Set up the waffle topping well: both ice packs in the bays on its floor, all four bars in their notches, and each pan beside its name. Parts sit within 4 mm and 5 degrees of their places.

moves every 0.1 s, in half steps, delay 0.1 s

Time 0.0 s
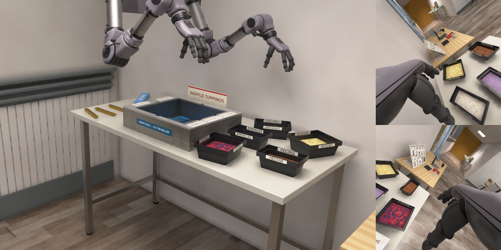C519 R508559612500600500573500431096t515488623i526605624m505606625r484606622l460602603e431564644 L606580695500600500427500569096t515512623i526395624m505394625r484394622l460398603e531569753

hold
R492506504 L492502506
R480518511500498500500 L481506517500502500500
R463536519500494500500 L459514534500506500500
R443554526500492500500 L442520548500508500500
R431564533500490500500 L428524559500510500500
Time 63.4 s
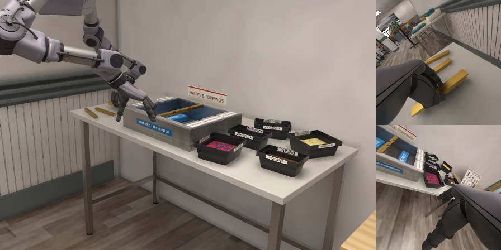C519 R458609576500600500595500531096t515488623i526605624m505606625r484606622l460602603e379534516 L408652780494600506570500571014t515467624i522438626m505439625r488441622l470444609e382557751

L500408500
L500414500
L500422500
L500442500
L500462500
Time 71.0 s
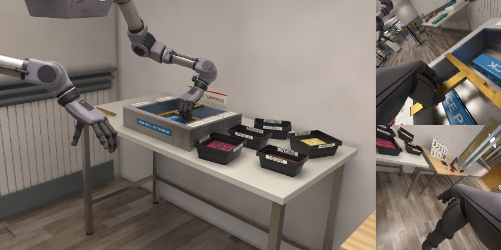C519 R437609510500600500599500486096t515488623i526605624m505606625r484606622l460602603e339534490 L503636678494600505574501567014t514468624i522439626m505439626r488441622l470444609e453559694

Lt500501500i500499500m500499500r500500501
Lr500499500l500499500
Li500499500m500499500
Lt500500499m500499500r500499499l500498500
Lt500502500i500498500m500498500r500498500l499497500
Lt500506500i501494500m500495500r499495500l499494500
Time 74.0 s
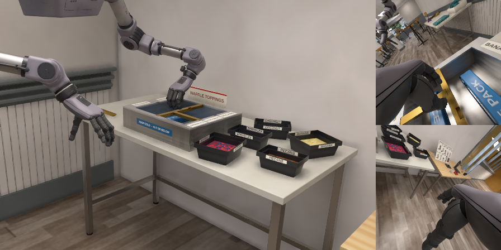C519 R431608523500600500600500492096t515488623i526605624m505606625r484606622l460602603e335534496 L488627695494600504570501572036t515479624i523428625m505428625r487428622l467427609e438554713

B440523534
B437524536
B437524536
B437524535
B441522533
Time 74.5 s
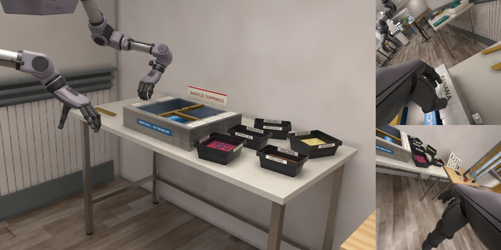C519 R415608551500600500600500505096t515488623i526605624m505606625r484606622l460602603e323534512 L449627728493600503560501580036t515479624i523428625m505428625r487428622l467427609e398554739

B447520530
B453519527
B462515522
B472511516
B482507510
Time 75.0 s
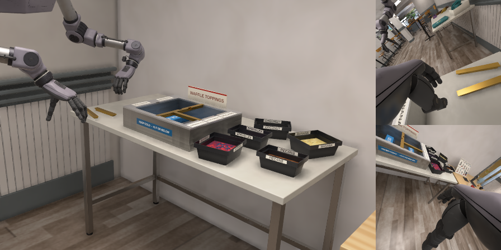C519 R399609571500600500599500515096t515488623i526605624m505606625r484606622l460602603e312534523 L415627751493600503551501586036t515479624i523428625m505428625r487428622l467427609e362554757

hold
hold
hold
hold
hold
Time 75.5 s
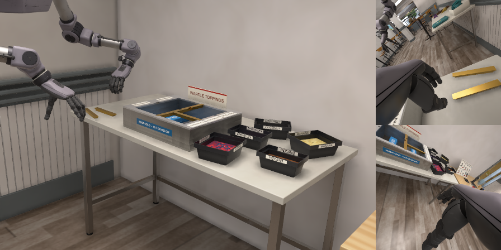C519 R397608572500600500599500516096t515488623i526605624m505606625r484606622l460602603e310534525 L412627752493600503551501586036t515479624i523428625m505428625r487428622l467427609e356554760

hold
hold
L487506501500506500500
L472514502500512500500
L450524501500520500500
L436530500502526501500
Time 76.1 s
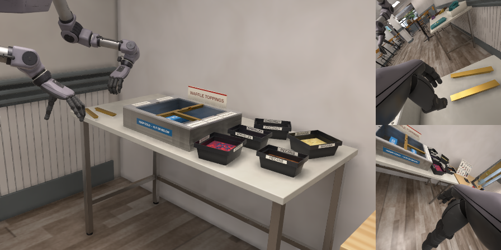C519 R397609572500600500599500516096t515488623i526605624m505606625r484606622l460602603e310534525 L409628753493600503554501584036t515479624i523428625m505428625r487428622l467427609e354554760

L426536500502530501500
L420540501500534500500
L416542503501536498500
L419544503503534500500
L426550500502530501500
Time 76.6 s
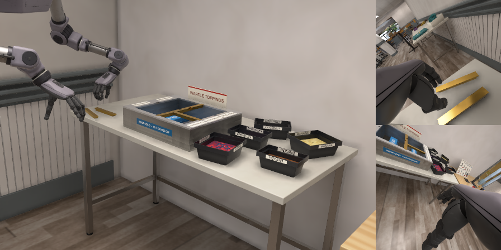C519 R397609572500600500599500516096t515488623i526605624m505606625r484606622l460602603e310534525 L389638753495600505576500565036t515479624i523428625m505428625r487428622l467427609e341557756

L437552498502526501500
L458546499500518500500
L480532500500508500500
L494518501
hold
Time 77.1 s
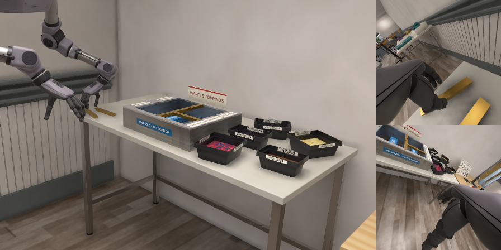C519 R397609572500600500599500516096t515488623i526605624m505606625r484606622l460602603e310534525 L376650753496600507587500549036t515479624i523428625m505428625r487428622l467427609e334561747

hold
hold
hold
L502516501
L500530503503500500500t500498500i500501500m500501500r500503500l500502500
L502536501t500495500i500504500m500504500r501506500l501505500
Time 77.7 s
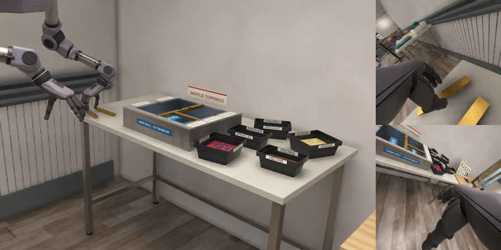C519 R397609572500600500599500516096t515488623i526605624m505606625r484606622l460602603e310534525 L376653753496600507587500550036t515479624i523428625m505428625r487428622l467427609e335562746

L500532500t500495500m500504500
L500520500t500495500i500504500m500504500r501506500l501505500
L500506500t500496500i500504500m500504500r501506500l501505500
Lt500496500i500504500m500504500r501506500l501505500
Lt500496500i500504500m500504500r501506499l501505500
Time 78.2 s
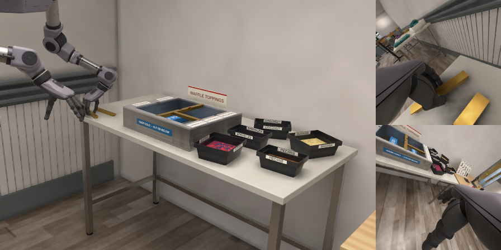C519 R397609572500600500599500516096t515488623i526605624m505606625r484606622l460602603e310534525 L376658754496600508587500550023t515472624i522434625m505434625r488437622l468435609e338565741

Lt500496500i500504500m500504500r500501499l501505500
Lt500501500i500504500m500504500l501505500
Li500502500m500504500l501505500
Lt500493498i500503499m500501499l500501500
Lt502478493i499508497m500502498r500502500
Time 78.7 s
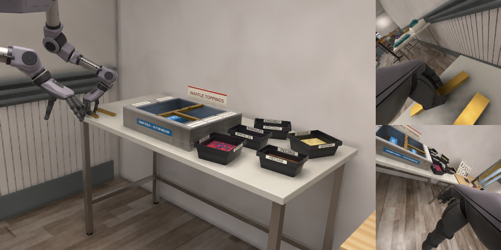C519 R397609572500600500599500516096t515488623i526605624m505606625r484606622l460602603e310534525 L376658753496600508587500549018t515472625i522438625m505439625r488439621l470443609e338565741

Lt503468487i499514495m500506497r500503499
L500496500t504467486i499517494m500509497r500504499
L500480500i499518493m500509496r500505498
L503464500500496500500t504470487m500510496
L518454496500484500500
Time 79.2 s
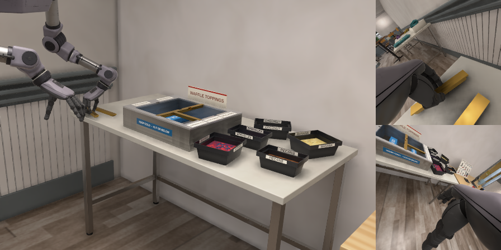C519 R397609572500600500599500516096t515488623i526605624m505606625r484606622l460602603e310534525 L376655753496600508587499550014t515467624i522437625m505438625r488439622l470442609e337565742

L534454490500472500500
L544460487498464499500
L543470485497460500500
L543476485499460502500
L546478484500460500500
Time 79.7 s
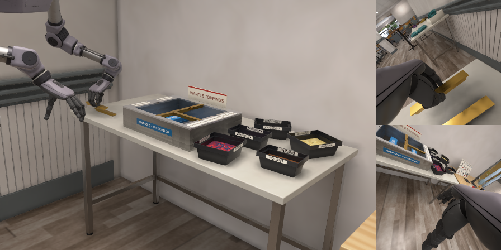C519 R397609572500600500599500516096t515488623i526605624m505606625r484606622l460602603e310534525 L385646750494600506569500572014t515467624i522438625m505438625r488439621l470442609e338559751

L548480485498460499500
L544482487498460499500
L545482486500460500500
L543484485500460500500
L545484486498460499500
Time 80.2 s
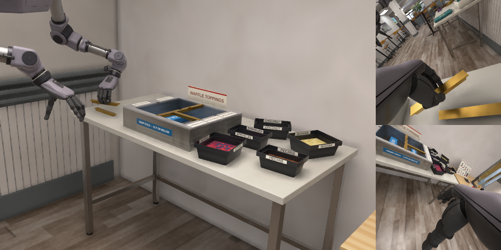C519 R397609572500600500599500516096t515488623i526605624m505606625r484606622l460602603e310534525 L397640746492600504539499592014t515467624i522438625m505438625r488439621l470442609e343556756

L543484485498460499500
L545484486500460500500
L543486485500462500500
L543488485498462499500
L545486486498460499500
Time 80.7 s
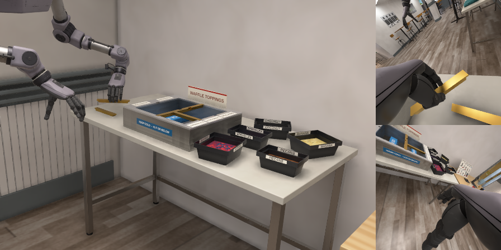C519 R397609572500600500599500516096t515488623i526605624m505606625r484606622l460602603e310534525 L408637742491600501504500600014t515467624i522438625m505438625r488439621l470442609e345554759

L545486486501460498500
L543488485501460498500
L543488485500460500500
L543488485500462500500
L545488486500462497500
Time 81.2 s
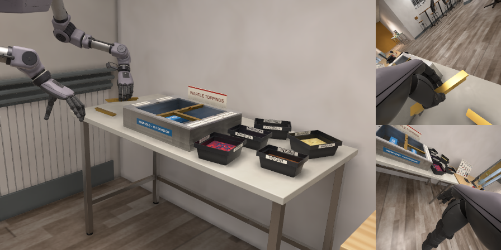C519 R397609572500600500599500516096t515488623i526605624m505606625r484606622l460602603e310534525 L420634738491600498467499595014t515467624i522438625m505438625r488439621l470442609e345554760

L543488485500460497500
L543488485500460500500
L545488483500460500500
L545488483501460498500
L542490486501462498500
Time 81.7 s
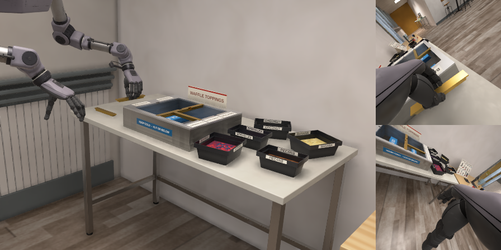C519 R397609572500600500599500516096t515488623i526605624m505606625r484606622l460602603e309534525 L432630734493600494436500577014t515467624i522438625m505438625r488439621l470442609e345557756

L542490486501462498500
L543490485500460500500
L545490483500460500500
L543490485501460498500
L545490483501460498500
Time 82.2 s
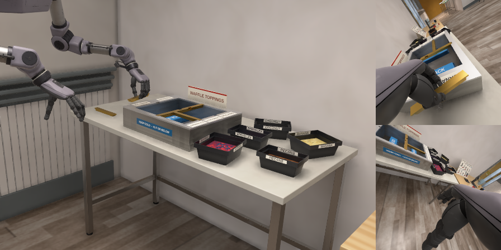C519 R397609572500600500599500516096t515488623i526605624m505606625r484606622l460602603e309534525 L444628730495600492413499549014t515467624i522438625m505438625r488439621l470442609e346563747

L542490483501462498500
L543492485500462500500
L543492485500460500500
L545492483502460501500
L545492483503460500500
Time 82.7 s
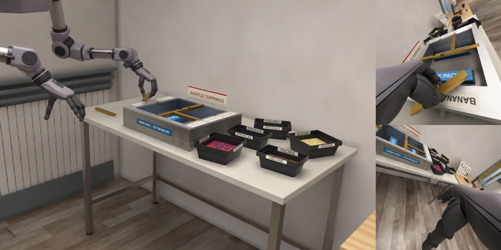C519 R397609572500600500599500516096t515488623i526605624m505606625r484606622l460602603e309534525 L455626726498600491401500514014t515467624i522438625m505438625r488439621l470442609e351570733

L543494485503462500500
L542494483501462498500
L545494483500460500500
L545496483502460501500
L543496485502460501500
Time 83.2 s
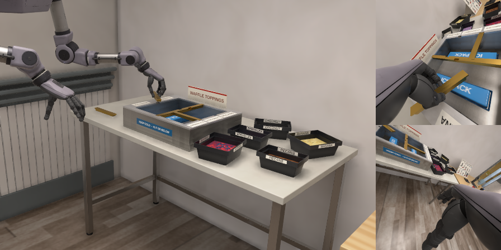C519 R397609572500600500599500516096t515488623i526605624m505606625r484606622l460602603e309534525 L467624722502600491402500478014t515467624i522438625m505438625r488439621l470442609e360574717

L543498485502460501500
L543502485501462498500
L545504483501462498500
L539512484502464501500
L535518486502466501500
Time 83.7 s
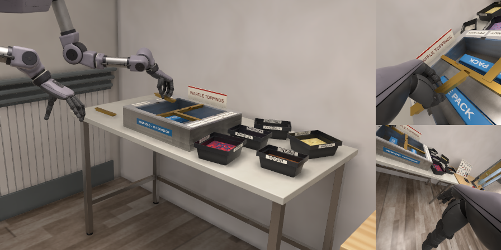C519 R397609572500600500599500516096t515488623i526605624m505606625r484606622l460602603e309534525 L479624718505600492416500446014t515467624i522438625m505438625r488439621l470442609e373573704

L524526490500478500500
L511530495500490500500
L502522501
hold
hold
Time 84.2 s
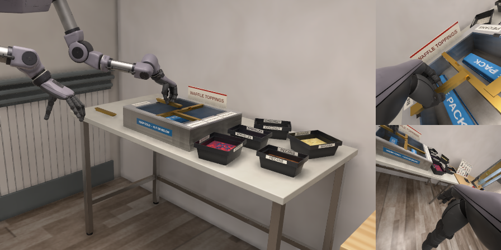C519 R397609572500600500599500516096t515488623i526605624m505606625r484606622l460602603e310534525 L483630716505600493425499434014t515467624i522438625m505438625r488439621l470442609e381570699

hold
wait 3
L500502500501500498500
L498506499501498498500t504471488r500505498
L497510498501496498500
L498512499
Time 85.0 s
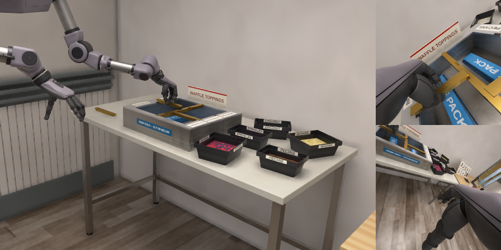C519 R397609572500600500599500516096t515488623i526605624m505606625r484606622l460602603e310534525 L483631716506600494425500434014t515467624i522438625m505439625r488440621l470442609e381570699

L500512500501498498500
L500510500
L500510500
L500512500
L500512500
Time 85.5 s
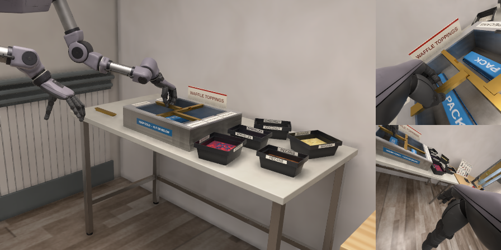C519 R397609572500600500599500516096t515488623i526605624m505606625r484606622l460602603e310534525 L483634716507600494426501433014t515467624i522438625m505439625r488440621l470442609e381570699

L500510500
L499508502
L500500500
hold
L500500500
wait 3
Lt503476491i499514495m500507497r500503499
L500502500t501490497i500506498m500503499r500501500
Lt500501500i500499500m500499500r500499500
L500502500l500499500
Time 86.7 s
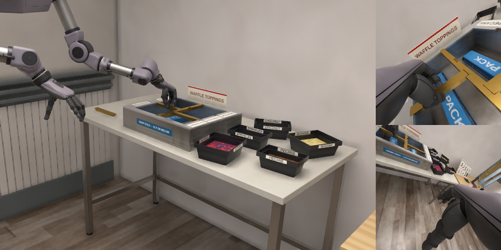C519 R397609572500600500599500516096t515488623i526605624m505606625r484606622l460602603e310534525 L483636716507600494426501433015t515468624i522438625m505439625r488440621l470442609e381570699

Li500499500m500499500r500499500l500498500
L500502500t500500499i500499500m500499500r500499500
Lt500502500i500498500m500497500r500497500l499497500
Lt500507500i501494500m500494500r499493500l499493500
Lt500507500i501494500m500494500r499493500l498490500
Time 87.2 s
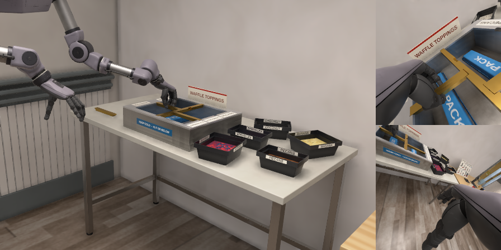C519 R397609572500600500599500516096t515488623i526605624m505606625r484606622l460602603e310534525 L483636716507600494426501433021t515471624i522435625m505435625r488437621l469438609e382570699

Lt500504500i500496500
L500496500i500499500
L500482500
L496466502
L476454512
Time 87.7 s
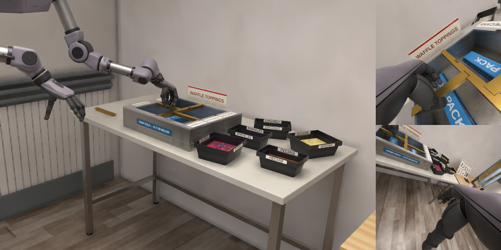C519 R397609572500600500599500516096t515488623i526605624m505606625r484606622l460602603e310534525 L483633716507600494426502433032t515477624i523430625m505430625r487431621l467430609e381570699

L450452525t500502500i500498500m500498500r500497501l499497500
L423470541
L409494547499498502500m500498500
L402510550r500499500
L401518551
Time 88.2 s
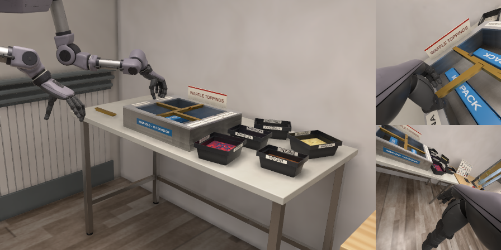C519 R397609572500600500599500516096t515488623i526605624m505606625r484606622l460602603e310534525 L466626725507600494426501432035t515478624i523428625m505428625r487428622l466427609e365575704

L402522553500498500500
L403522551
L405524549
L405526549499498502500
L403528551
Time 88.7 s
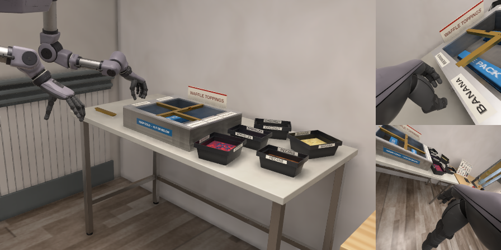C519 R397609572500600500599500516096t515488623i526605624m505606625r484606622l460602603e310534525 L440632738507600494427501431036t515478624i523428625m505428625r487427622l466427609e340573718

L403528551
L405530549500498500500
L406532548
L406534548
L407536549
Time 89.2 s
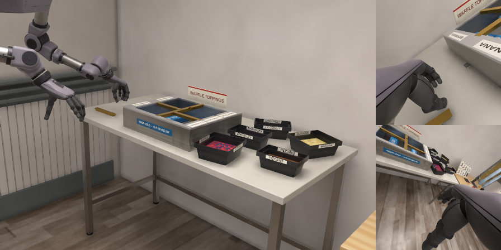C519 R397609572500600500599500516096t515488623i526605624m505606625r484606622l460602603e310534525 L415639751507600494428501430036t515478624i523428625m505428625r487427622l466427609e319564733

L413538545499498502500
L425538539
L446536527
L468532516
L488518506
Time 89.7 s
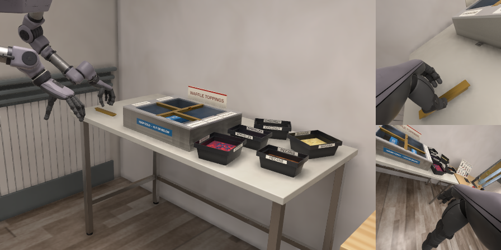C519 R397609572500600500599500516096t515488623i526605624m505606625r484606622l460602603e310534525 L396649760506600493429500430036t515478624i523428625m505428625r487427622l466427609e309554741

hold
hold
L500500500
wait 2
L500516500
L500530500t500499500i500501500m500501500r500502500l500502500
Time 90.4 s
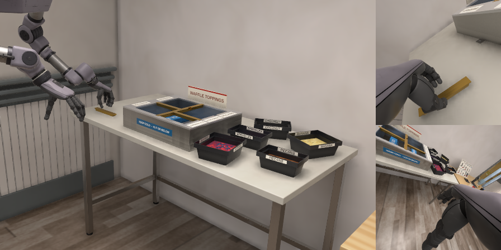C519 R397609572500600500599500516096t515488623i526605624m505606625r484606622l460602603e310534525 L395651761506600493429500430036t515478624i523428625m505428625r487427622l466427609e309554741

L500536497500498500500t500495500i500505500m500505500r501506500l501505500
L498532499
L500520500i500505500m500505500r501506500l501505500
Lt500497500i500505500m500505500r501506500l501505500
Lt500497500i500505500m500505500r501506500l501505500
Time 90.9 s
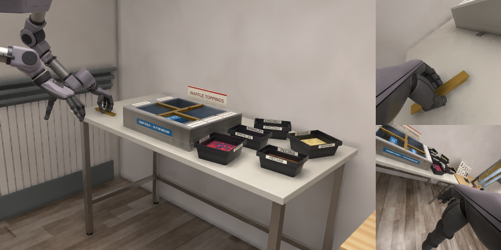C519 R397609572500600500599500516096t515488623i526605624m505606625r484606622l460602603e310534525 L395658761506600494430500429025t515474624i522433625m505434625r488435622l468433609e313558737

L500500500t500497500i500505500m500505500r501506500l501505500
Lt500496500i500505500m500505500r501506500l501505500
Lt500499500i500505500m500505500r500502499l501505500
Li500501500m500501500r500502499l501505500
Lt501486497i500506498m500502499r500503499
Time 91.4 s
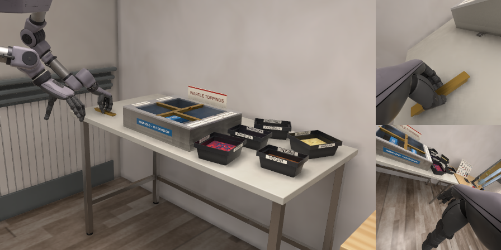C519 R397609572500600500599500516096t515488623i526605624m505606625r484606622l460602603e310534525 L395658761506600494429500429018t515472625i522440626m505440626r488441622l469441609e313558737

Lt503473491i499512495m500505497r500503499
Lt504465485i499517493m500508496r500504498
L500498500t504467486r500505498
L500486500t503467486i498519493m500510496l500502500
L500470500i498519492
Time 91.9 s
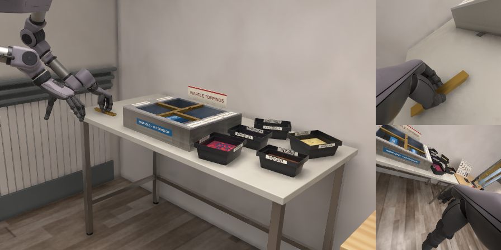C519 R397609572500600500599500516096t515488623i526605624m505606625r484606622l460602603e310534525 L395658761506600494430500429014t515469624i522439625m505440625r488441622l470444609e313558737

L500448503
L502430501
L500416500
L500410500
L500414500
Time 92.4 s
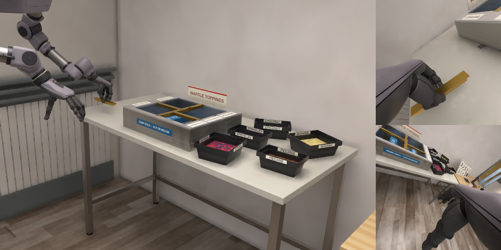C519 R397609572500600500599500516096t515488623i526605624m505606625r484606622l460602603e310534525 L395641761506600494430500429014t515469624i522440625m505440625r488441622l470445609e307550744

L500424500
L500442500
L500464500
L501482498
hold
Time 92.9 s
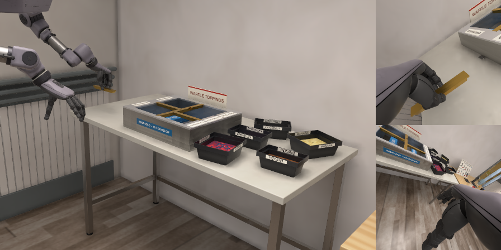C519 R397609572500600500599500516096t515488623i526605624m505606625r484606622l460602603e310534525 L395625761506600494429500429014t515469624i522440625m505440625r488441622l470445609e304536758

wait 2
B502500500
B508499498
B517498497
B527496495
B536495494
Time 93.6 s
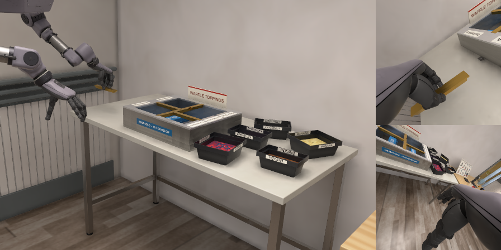C519 R400609571500600500599500515096t515488623i526605624m505606625r484606622l460602603e312534524 L398625760506600494429500429014t515469624i522440625m505440625r488441622l470445609e308536758

B544494492
B551493490
B557492489
B563491488
B567490488
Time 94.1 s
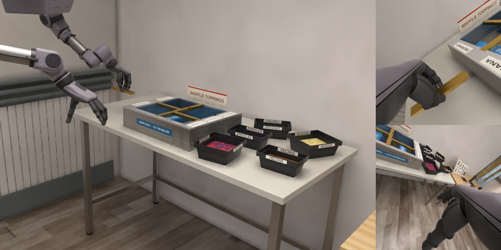C519 R421609564500600500599500512096t515488623i526605624m505606625r484606622l460602603e332534520 L425625752506600493427500432014t515469624i522440625m505440625r488441622l470445609e335536753

B568490488
Lt505467485r500504499 B570490487
B570490487
B570490487
B566490488
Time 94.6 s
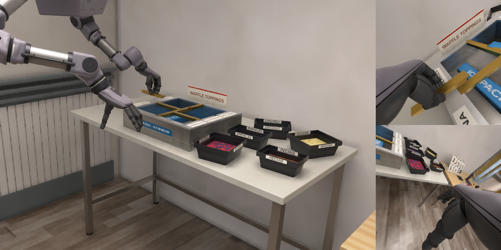C519 R453609551500600500600500507096t515488623i526605624m505606625r484606622l460602603e362534511 L466625739506600493424500435014t515469624i522440625m505440625r488441622l470445609e376536744

B565490488
B559491489
B554492490
B546494491
B538495493
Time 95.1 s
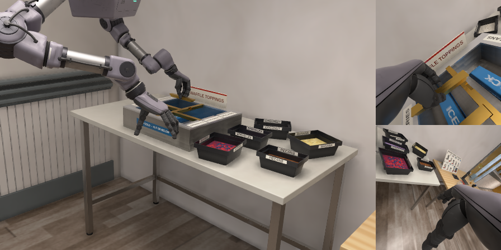C519 R481608537500600500600500503096t515488623i526605624m505606625r484606622l460602603e388534502 L502625725505600493421500438014t516469624i522439626m505440625r488441622l470445609e412536734

B531496494
B522497496
B512498498
hold
hold
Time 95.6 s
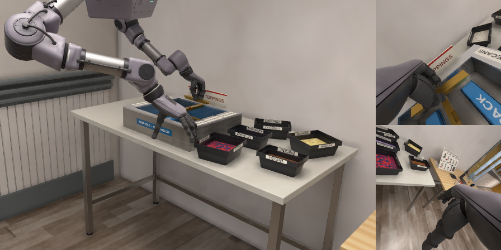C519 R493608531500600500600500501096t515488623i526605624m505606625r484606622l460602603e400534497 L518625718505600493420500440014t516469624i522439626m505440625r488441622l470445609e428536729

Lt503468486i498520492m500511495r500505498
hold
hold
L505496482500498500500
L511494463500496500500
